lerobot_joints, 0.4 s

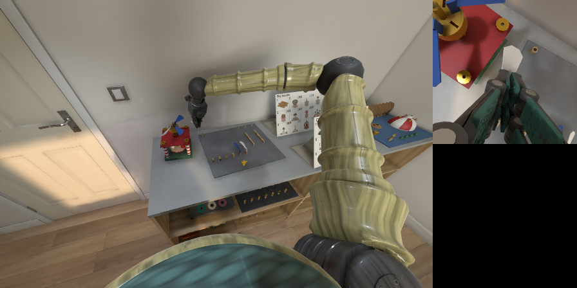R joints 115 43 66 107 89 67 -126, 794 -163 1035, 33 4 -94, 15 -99 1, 2. Torso joints 634. Base. Head -21 42. Camera 128 -30 1488, 69 -26 -68, -35 -94 0
{"j1.pos": 114.8, "j2.pos": 43.5, "j3.pos": 65.9, "j4.pos": 106.9, "j5.pos": 89.4, "j6.pos": 67.4, "j7.pos": -126.2, "grip.pos": 2, "t1.pos": 633.8, "forward.pos": 0.0, "left.pos": 0.0, "turn_left.pos": 0.0, "pan.pos": -20.6, "tilt.pos": 42.5}

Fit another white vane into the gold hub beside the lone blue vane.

{"j1.pos": 115.0, "j2.pos": 35.0, "j3.pos": 69.2, "j4.pos": 96.8, "j5.pos": 95.3, "j6.pos": 68.4, "j7.pos": -134.2, "grip.pos": 0, "t1.pos": 633.8, "forward.pos": 0.0, "left.pos": 0.0, "turn_left.pos": 0.0, "pan.pos": -20.5, "tilt.pos": 42.5}
